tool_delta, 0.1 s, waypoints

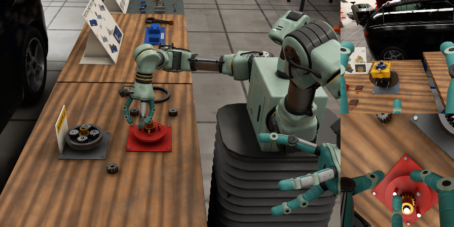R -99 818 1215, -11 96 -27, -20 25 95, 49, tips 0 -32 146, 28 16 147, -28 16 147. L 200 492 555, -98 19 -5, -13 -44 89, 142, tips 0 82 147, 71 -41 147, -71 -41 147. Base. Camera 1793, 1 54 84, 100 -2 0

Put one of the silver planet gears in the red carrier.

R529473524525518506501t500499501i499500499m500500500 L500501500500500500500 B500501500
